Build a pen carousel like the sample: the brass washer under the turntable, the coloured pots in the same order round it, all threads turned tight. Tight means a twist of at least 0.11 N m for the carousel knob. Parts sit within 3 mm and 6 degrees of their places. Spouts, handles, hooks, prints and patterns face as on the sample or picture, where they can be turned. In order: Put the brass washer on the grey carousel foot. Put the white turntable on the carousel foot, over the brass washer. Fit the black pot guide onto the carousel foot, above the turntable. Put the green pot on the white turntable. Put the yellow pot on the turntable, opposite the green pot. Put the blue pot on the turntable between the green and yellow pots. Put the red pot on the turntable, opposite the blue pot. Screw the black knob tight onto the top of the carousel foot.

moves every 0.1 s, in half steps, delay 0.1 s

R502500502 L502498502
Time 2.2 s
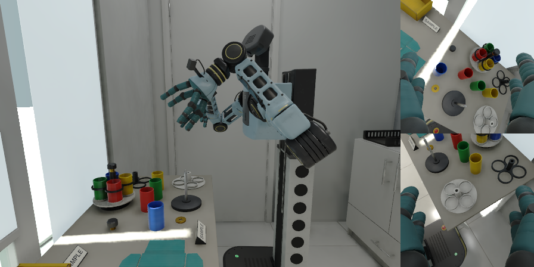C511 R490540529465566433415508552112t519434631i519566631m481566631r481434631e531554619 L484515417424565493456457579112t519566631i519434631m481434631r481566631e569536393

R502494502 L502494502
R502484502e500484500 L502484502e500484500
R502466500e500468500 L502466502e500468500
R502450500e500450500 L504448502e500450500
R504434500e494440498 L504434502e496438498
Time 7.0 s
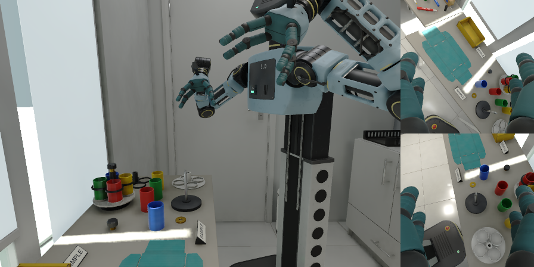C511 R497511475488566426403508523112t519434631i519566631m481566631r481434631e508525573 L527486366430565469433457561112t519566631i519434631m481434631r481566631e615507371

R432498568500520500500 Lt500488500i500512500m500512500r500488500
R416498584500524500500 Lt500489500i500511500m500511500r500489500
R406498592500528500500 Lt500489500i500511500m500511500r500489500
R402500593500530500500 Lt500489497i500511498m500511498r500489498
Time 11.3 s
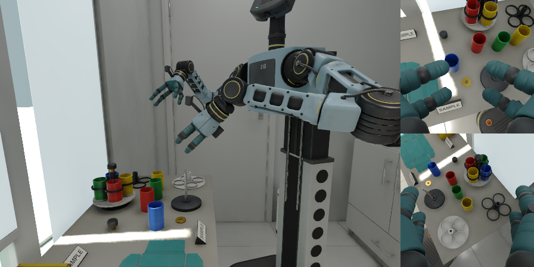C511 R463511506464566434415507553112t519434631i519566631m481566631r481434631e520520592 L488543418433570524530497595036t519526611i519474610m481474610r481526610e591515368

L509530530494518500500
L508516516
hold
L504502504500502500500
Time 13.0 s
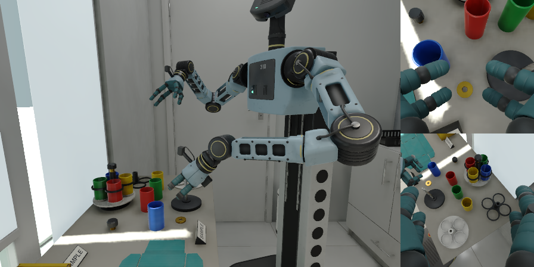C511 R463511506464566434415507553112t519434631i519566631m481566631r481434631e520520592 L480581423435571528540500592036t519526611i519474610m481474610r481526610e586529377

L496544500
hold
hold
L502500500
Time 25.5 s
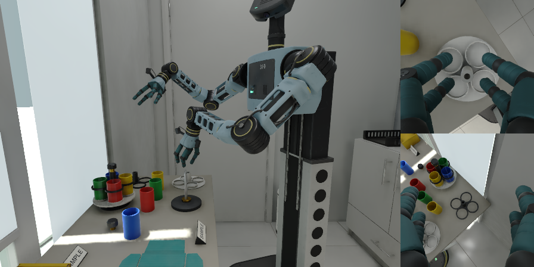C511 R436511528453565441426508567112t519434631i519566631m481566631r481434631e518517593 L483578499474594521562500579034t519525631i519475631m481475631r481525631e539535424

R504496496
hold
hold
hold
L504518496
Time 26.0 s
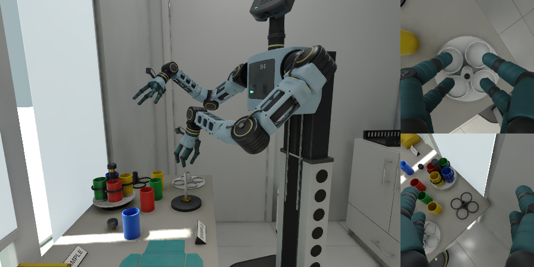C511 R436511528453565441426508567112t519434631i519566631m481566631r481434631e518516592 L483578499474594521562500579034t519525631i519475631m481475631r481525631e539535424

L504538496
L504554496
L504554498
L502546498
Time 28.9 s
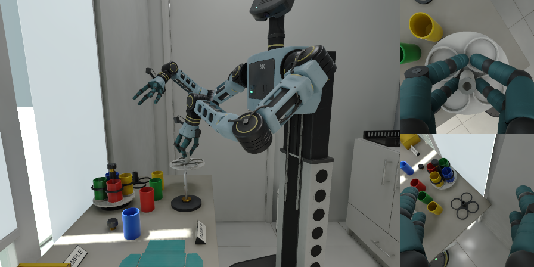C511 R436511528453565441426508567112t519434631i519566631m481566631r481434631e518516593 L483562485472594521560499580000t519511628i519494627m481483630r481517631e538531411

L503412376498494500500e516470422
L503416376498494500500e520466424
L503424380498494500500e524468431
L503456396
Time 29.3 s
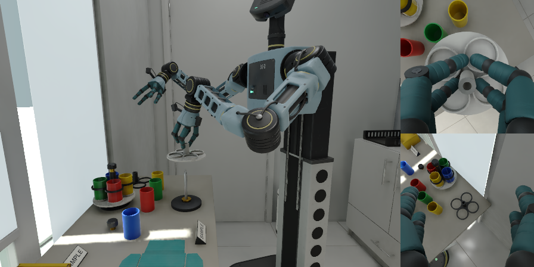C511 R436511528453565441426508567112t519434631i519566631m481566631r481434631e518517593 L483548465471594520557500582000t519511628i519494627m481483630r481517631e541527398

L502494416498496500500
L501532444
L501552468
L502560486
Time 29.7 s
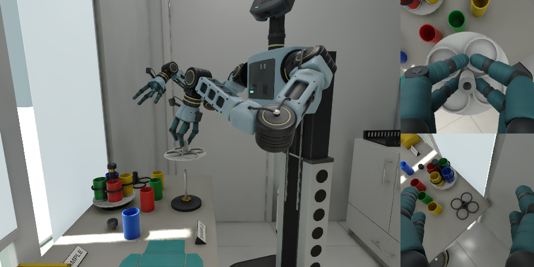C511 R436511528453565441426508567112t519434631i519566631m481566631r481434631e518516593 L483545451471594519555500583000t519511628i519494627m481483630r481517631e547524389

L502554494
L504538498
hold
hold
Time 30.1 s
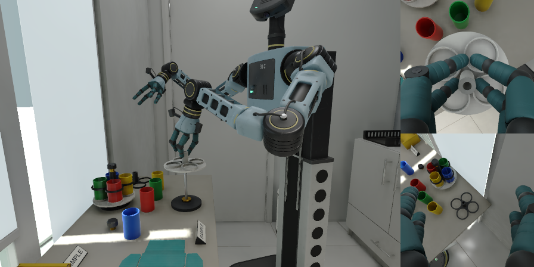C511 R436511528453565441426508567112t519434631i519566631m481566631r481434631e518516593 L483554449471594518555501583000t519511628i519494627m481483630r481517631e551526387

hold
hold
hold
L502498498
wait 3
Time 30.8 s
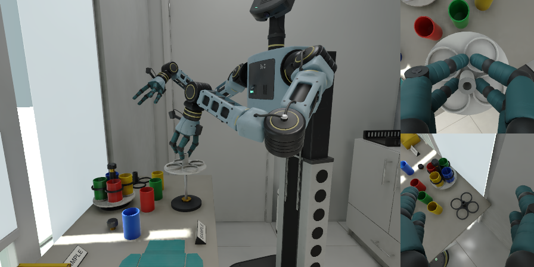C511 R436511528453565441426508567112t519434631i519566631m481566631r481434631e518516593 L483555449471594518555501584000t519511628i519494627m481483630r481517631e551527387

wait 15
L502506500502500498500
L502514500
L502522500
L502526498
L502530498
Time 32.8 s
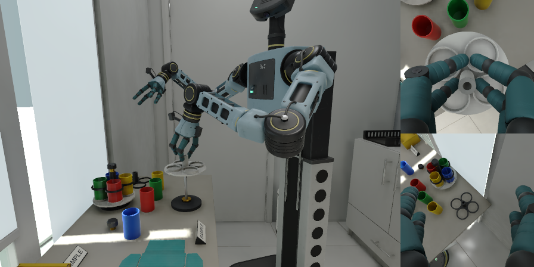C511 R436511528453565441426508567112t519434631i519566631m481566631r481434631e518516593 L483557449472594519555499584000t519511628i519494627m481483630r481517631e552527388

L502534498
L504550500
L502564500e520522509
L504576500
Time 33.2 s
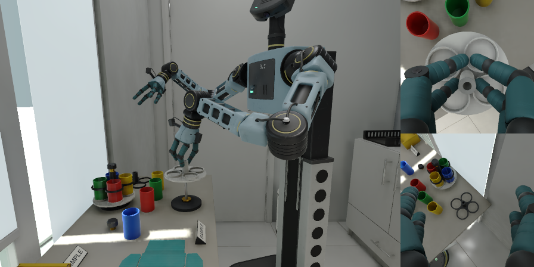C511 R436511528453565441426508567112t519434631i519566631m481566631r481434631e518516593 L483562449472594519555499583000t519511628i519494627m481483630r481517631e553529388

L504580500
L504578500
L504574498
L504560498
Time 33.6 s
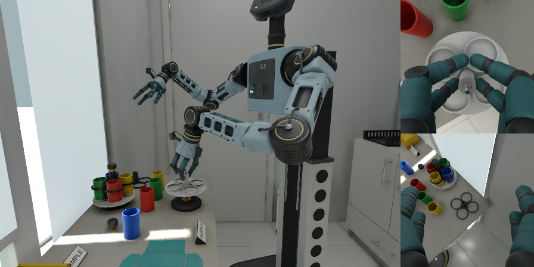C511 R436511528453565441426508567112t519434631i519566631m481566631r481434631e518516593 L483575449472594519555499584000t519511628i519494627m481483630r481517631e557532389

L504542498
L502524498
hold
hold
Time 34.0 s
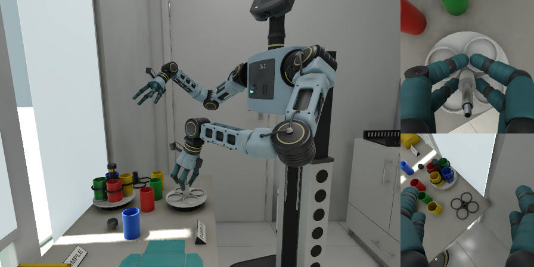C511 R436511528453565441426508567112t519434631i519566631m481566631r481434631e518516593 L483583449472594519555499583000t519511628i519494627m481483630r481517631e558534390

hold
hold
hold
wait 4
R498524486506500498500t500503500i500497500m500497500r500503500 L504500500
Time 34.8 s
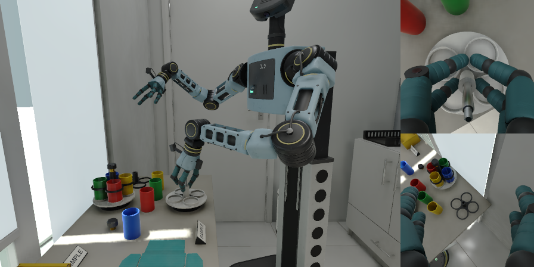C511 R436511528453565441426508567112t519434631i519566631m481566631r481434631e518516593 L483584449472594519555499583000t519511628i519494627m481483630r481517631e558534390

R493550474510498494500t500512500i500488500m500488500r500512500 Lt500503501i500496501m500508497r500492497
R487580460516494492500 Lt500509502i500488503m500499499r500500499
R483598450518492488500t500511500i500489500m500489500r500511500 L502498498t500514503i500482504m500492500r500508500
R479610445522490489500t500511499i500490499m500490499r500510499 L502496498t500513502i500483503m500491500r500509500
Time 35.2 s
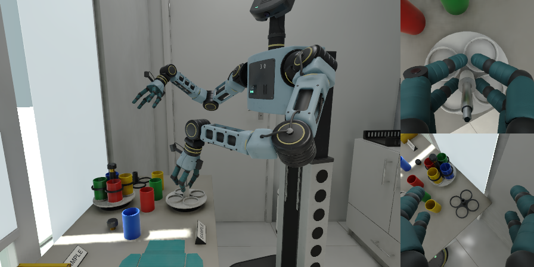C511 R435517525455569443426507567097t519444631i519557632m481557632r481443632e516517591 L483584449472594519555499583007t519513629i519491628m481483630r481517631e559534390

R480614441522490487500t500511500i500489500m500489500r500511500 L502488498m500492501r500509501
R480616441522490489500t500511500i500489500m500489500r500511500 L502464500m500496501r500505501
R480616441522492489500t500512500i500488500m500488500r500512500 L502436500r500502500
R480618441524492489500t500512500i500489500m500489500r500511500 L502400498
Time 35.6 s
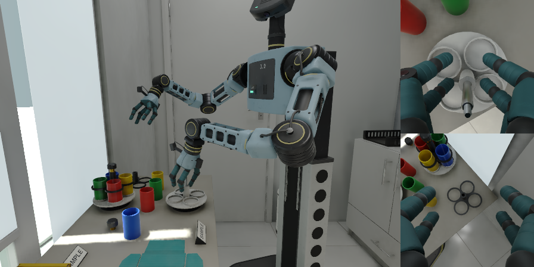C511 R431536516464578450422504563073t519456631i519545631m481545631r481455631e511521583 L483582449472594519555499584035t519526631i519475631m481474631r481526631e558534390

R480618441524492489500t500512500i500489500m500489500r500511500 L500378492e474474487
R480618441522490489500t500512500i500488500m500488500r500512500 L495372468500496500500
R480616441522492489500t500505500i500489500m500489500r500511500 L492382440500490500500
R481612445520492491500t500505500i500495500m500495500r500505500 L484414406500482500500
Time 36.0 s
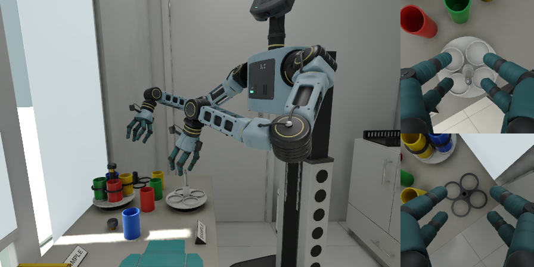C511 R428555507472586459420502559046t519471631i519533631m481533631r481467631e506525571 L483565448471594519555499584036t519526631i519474631m481474631r481526631e555530387

R483606450518494492500t500501500 L481448379500478500500
R489588462514494494500t500507499i500492498m500492498r500508498 L478476363500474500500
R493568474512496494500t500501500i500498500m500498500r500502500 L476490357500474500500
R498540488t500505499i500491498m500491498r500509498 L476498355500474500500e537478465
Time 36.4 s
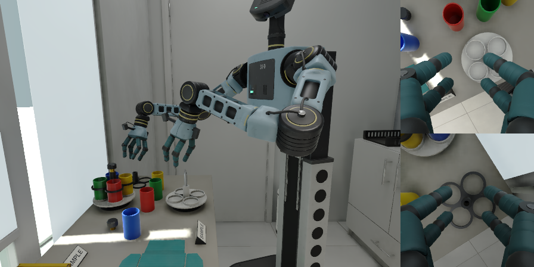C511 R425573499478592467417501556035t519476631i519527631m481527631r481473631e502526558 L480554431469594516545499589036t519526631i519474631m481474631r481526631e558524380

R500520496t500498500i500501500m500501500r500499500 L476500355500474500500
L476502359500476500500
Ri500503501m500503501r500497501 L478500365498478500500
L481502385498480500500
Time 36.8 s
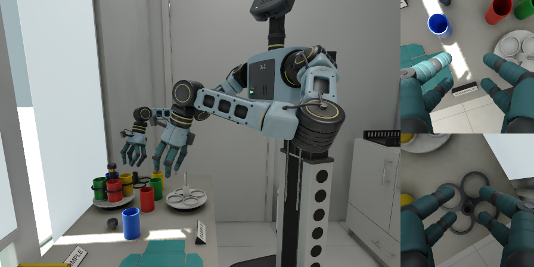C511 R424578497480593470417500555030t519477631i519523630m481523630r481477630e501526554 L476555407468594513532498595036t519526631i519474631m481474631r481526631e564520374

L486500410498482500500
L491500444
L497498474498492502500
hold
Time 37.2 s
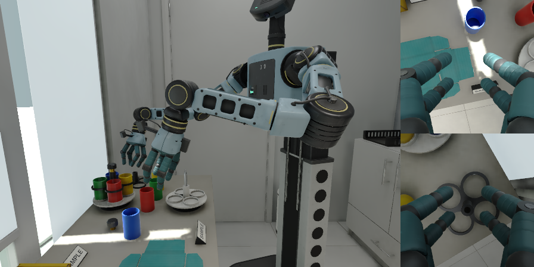C511 R424578497480593470417500555032t519476631i519525631m481525631r481475631e501526554 L473555391467594509523498597036t519526631i519474631m481474631r481526631e566517372

hold
hold
L502500500
hold
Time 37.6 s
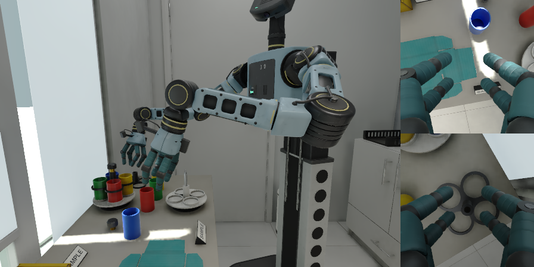C511 R424578497480593470417500555032t519476631i519525631m481525631r481475631e501526554 L473555390466594508521499598036t519526631i519474631m481474631r481526631e566517372

hold
R502498504
L502498502
hold
R502500502
hold
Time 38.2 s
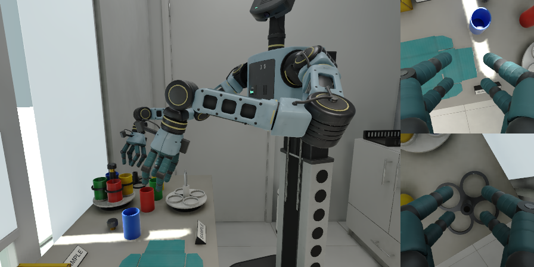C511 R424578497480593470417500555032t519476631i519525631m481525631r481475631e501526555 L473555390466594508521499598036t519526631i519474631m481474631r481526631e566517372

hold
R502518498
R502536496498498502500
R502550498
R502552500
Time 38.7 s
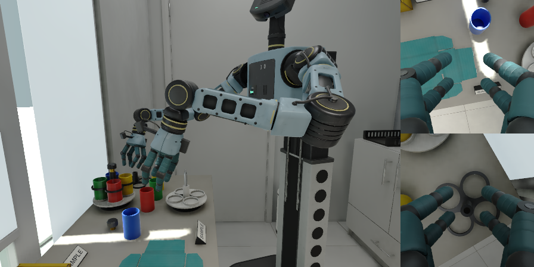C511 R424581497480593469416500555032t519476631i519525631m481525631r481475631e501527554 L473555390466594508521499598036t519526631i519474631m481474631r481526631e566517372

R502544502
R502534500
R502520500
hold
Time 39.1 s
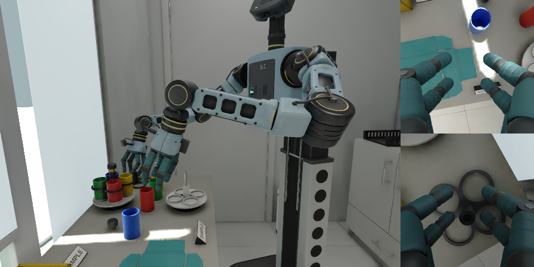C511 R424589497480593469416500554032t519476631i519525631m481525631r481475631e502528552 L473555390466594508521499598036t519526631i519474631m481474631r481526631e566517372

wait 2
R502498502
hold
Rt500511500i500488500m500488500r500512500
R502500502t500502500i500495499m500495499r500505499
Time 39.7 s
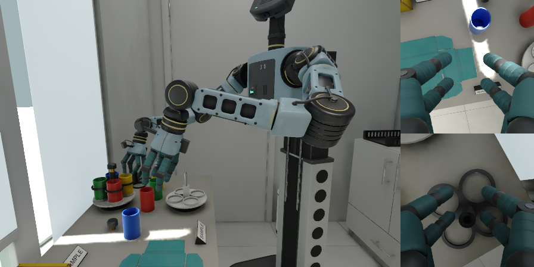C511 R424590497479593469416500554032t519476631i519524631m481524631r481476631e502529551 L473555390466594508521499598036t519526631i519474631m481474631r481526631e566517372

Rt500503500i500496500m500496500r500504500
Rt500505500i500494500m500494500r500505500
R502502500t500505500i500495500m500495500
Rt500505500i500495500m500495500r500505500
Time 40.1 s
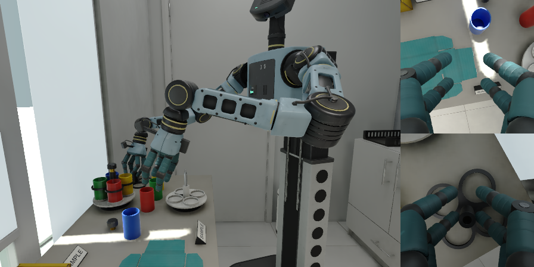C511 R424590497479593469416500554017t519483631i519517631m481517631r481483631e502529551 L473555390466594508521499598036t519526631i519474631m481474631r481526631e566517372

Rt500500499i500498499m500496499r500504499
Rt500503498i500494497m500491496r500509496
R502496502t500506497i500490495m500486494r500513494
R502490502i500490496r500513495
R502470502r500513495
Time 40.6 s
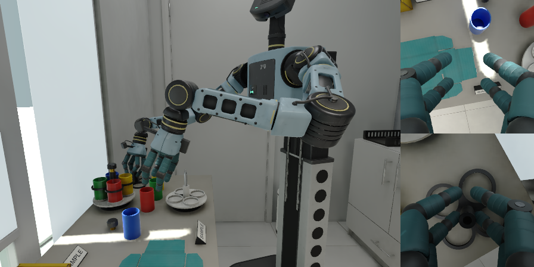C511 R424590497479593469416500554006t519488629i519510629m481516631r481484631e502529551 L473555390466594508521499598036t519526631i519474631m481474631r481526631e566517372

R502442502i500497499
R506410498
R510384494
R525376479500502500500e485474520
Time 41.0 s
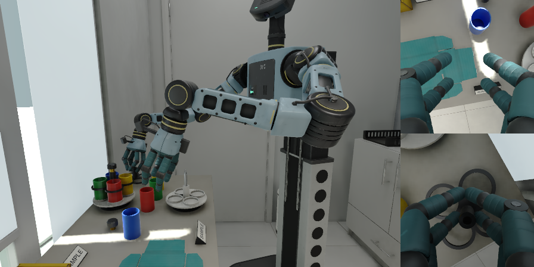C511 R424583497479593469416500554000t519491628i519505627m481516631r481484631e502528553 L473555390466594508521499598036t519526631i519474631m481474631r481526631e566517372

R547384461500504498500
R572406440500506498500
R590430422500506498500
R602452411500506498500
